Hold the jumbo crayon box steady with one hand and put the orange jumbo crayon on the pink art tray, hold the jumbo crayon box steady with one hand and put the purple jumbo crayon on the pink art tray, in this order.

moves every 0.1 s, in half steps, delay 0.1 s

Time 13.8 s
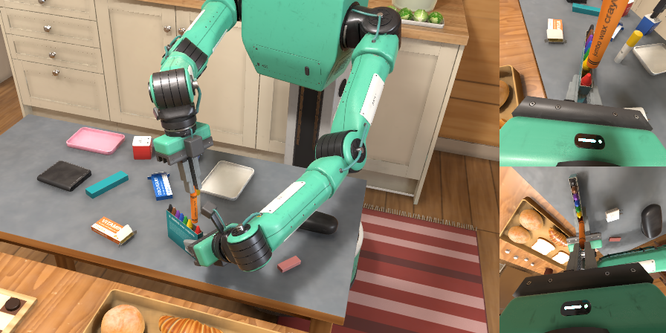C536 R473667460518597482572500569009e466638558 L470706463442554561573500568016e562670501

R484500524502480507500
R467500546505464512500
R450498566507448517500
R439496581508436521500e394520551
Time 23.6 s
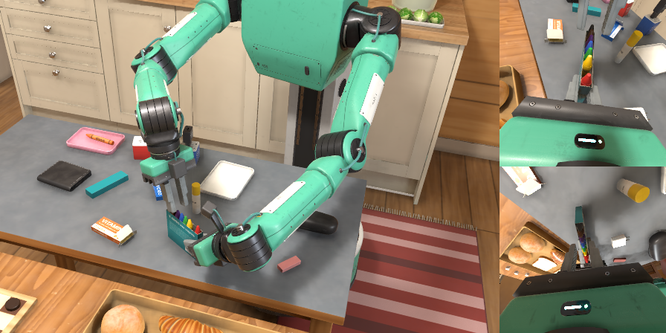C536 R464688470518597481572500569024e444648569 L470706463442554561573500568016e562670501

R502524501
R501518498
R501512498
hold
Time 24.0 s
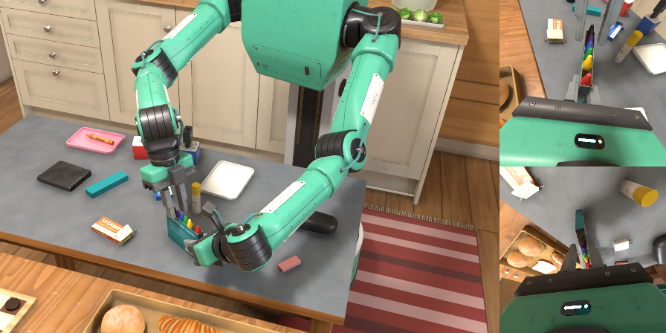C536 R463693470518597481573500569024e444651570 L470706463442554561573500568016e562670501

hold
R504500501498500499476
hold
hold
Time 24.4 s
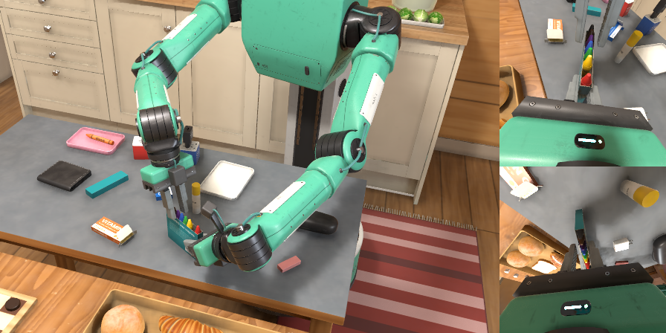C536 R463693470518596480573500569024e444651570 L470706463442554561573500568016e562670501

hold
hold
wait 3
R503496499
R503490499
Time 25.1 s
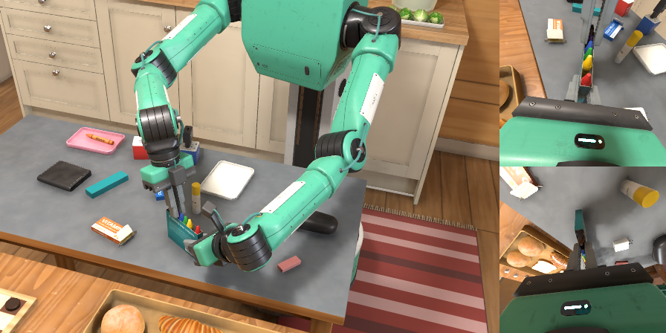C536 R463693470518596480573500569009e443651570 L470706463442554561573500568016e562670501

R503482499
R502474501
R502462501
R503452499
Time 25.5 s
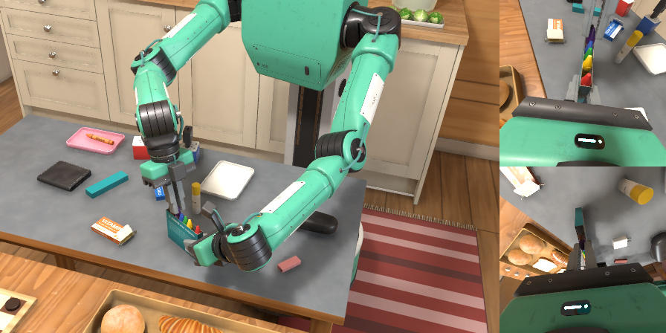C536 R463689470518596480573500569009e443649570 L470706463442554561573500568016e562670501

R503444499
R504438499
R504440501
R502446501
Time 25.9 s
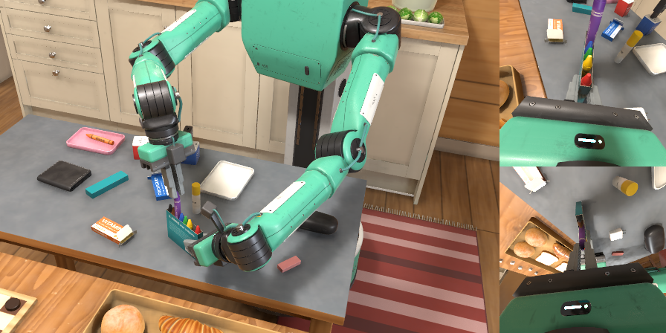C536 R463677470518596480573500569009e443643568 L470706463442554561573500568016e562670501

R503458499
R504472499
R504486499
hold
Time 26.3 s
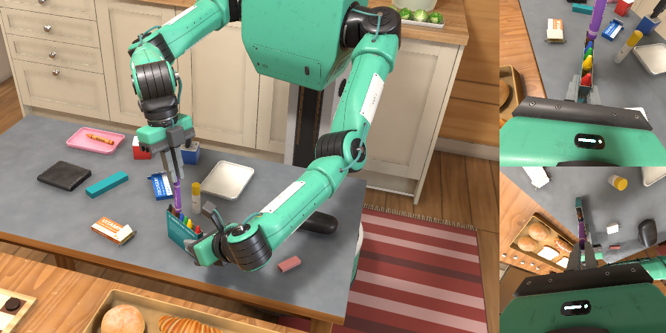C536 R463668470518596480573500569009e443638567 L470706463442554561573500568016e562670501

hold
hold
R493500510501492504500
R483500522504480508500
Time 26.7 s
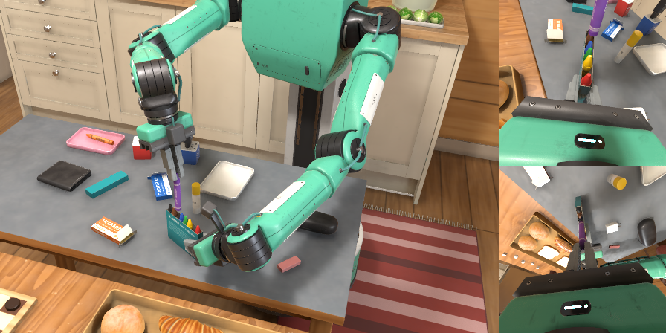C536 R463667471518596481572500569009e443637567 L470706463442554561573500568016e562670501

R468498542507464513500
R454498559507448519500
R444498573508436521500
R438496579509430524500
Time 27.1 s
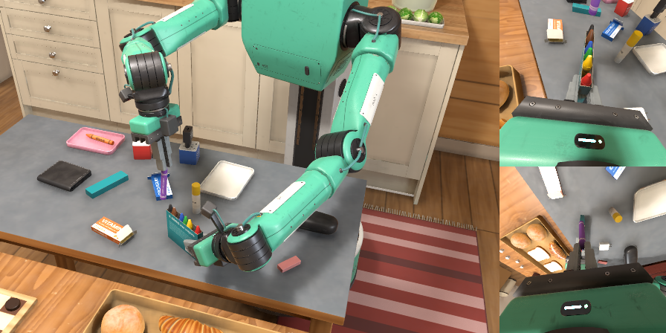C536 R455667481512599489547504588009e437636571 L470706463442554561573500568016e562670501

R436498578507430525500
R434500578504428526500e411478585
R434504576500428525500
R434506576497428524500
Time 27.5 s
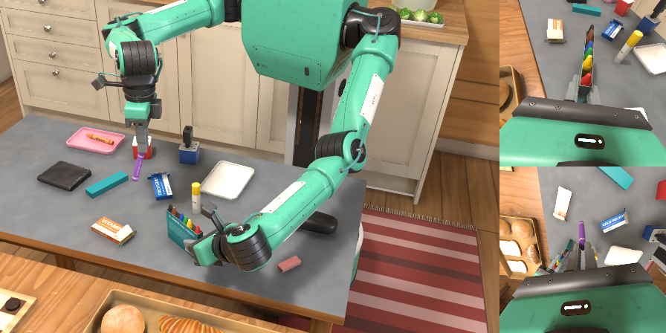C536 R440666498496600495494505600009e423633582 L470706463442554561573500568016e563671501

R435510574490430524500
R436512572487430523500
R438514571487430521500
R441514568485430521500
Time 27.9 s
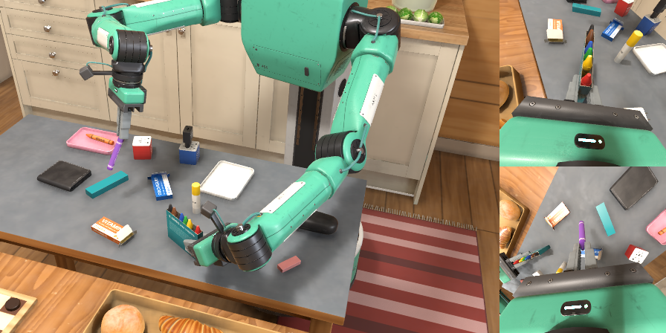C536 R425668514485597481443507582009e407633603 L470706463442554561573500568016e563671501

R441514568481428519500e447530657
R441512569480428517500e457534671
R442514572479428512500e470528677
R444514571478428510500e482516677
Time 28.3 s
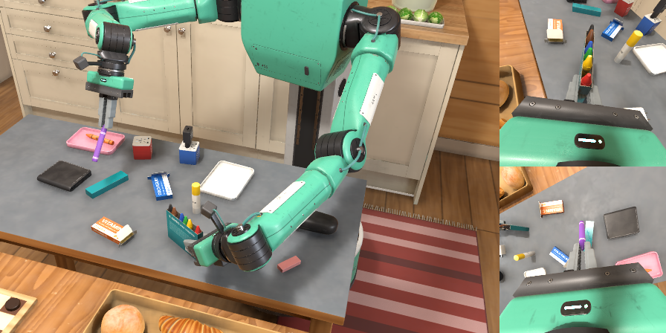C536 R411671528488591460409506540009e397637631 L470706463442554561573500568016e563670501

R448512572475428505500
R450512572475428499500
R453512571475430494500
R453510569475432494500
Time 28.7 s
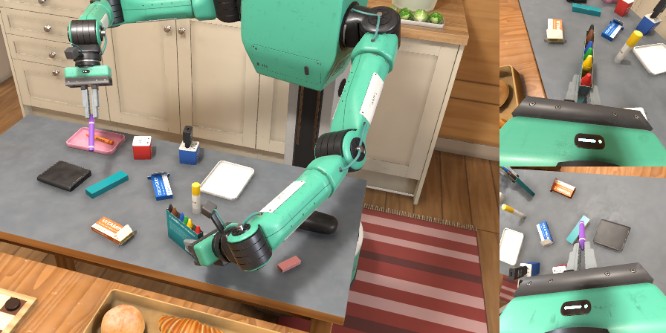C536 R399674544513582444401507486009e395640661 L470706463442554561573500568016e562670501

R455510572475432494500
R456514574475430492500
R456528572476432490500
R462544568478436491500
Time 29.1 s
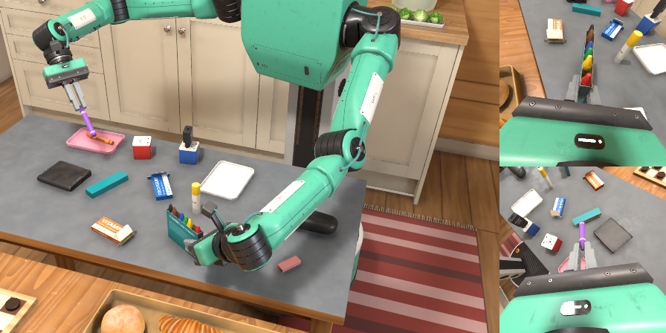C536 R388677560547569445421505439009e397641676 L470706463442554561573500568016e562670501

R470560556483446493500
R480572544490458493500
R487576534494468492500
R492572527497474495500e498530451
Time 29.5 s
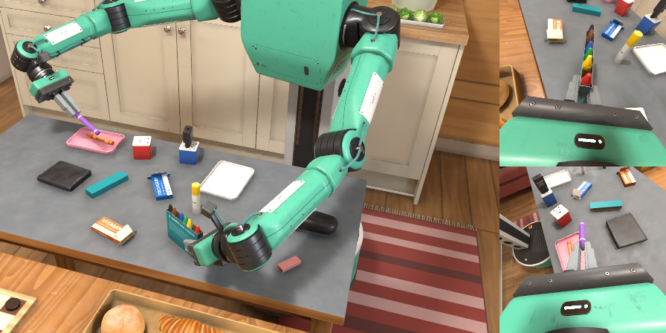C536 R381690572569559458448500415009e398648672 L470706463442554561573500568016e562670501

R497552518499482497500e499520458
R499530510499490497500
R503516505
R504508501500498500500
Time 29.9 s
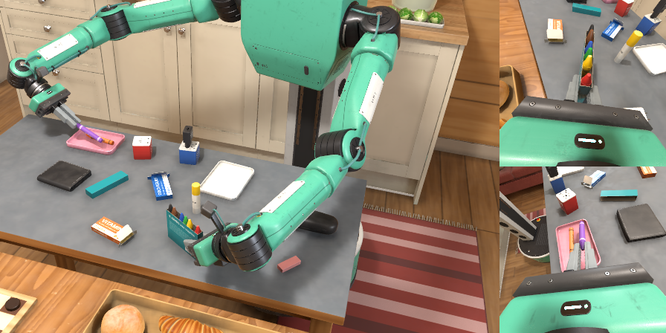C536 R379700575575556465458500409009e397651666 L470706463442554561573500568016e562670501

hold
hold
hold
R504504499
R504512499501500503500
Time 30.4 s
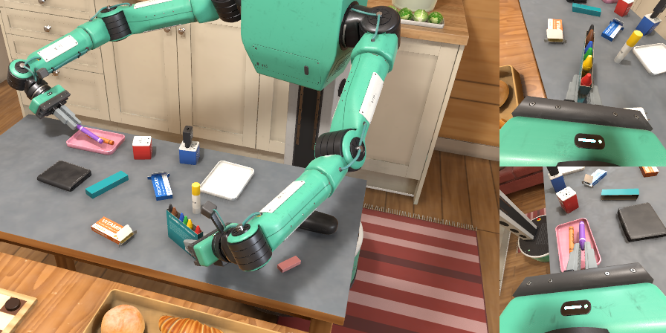C536 R379700575575556466458500409009e398652666 L470706463442554561573500568016e562670501

R504524499
R504532499
R506538502501498503500
R504536501
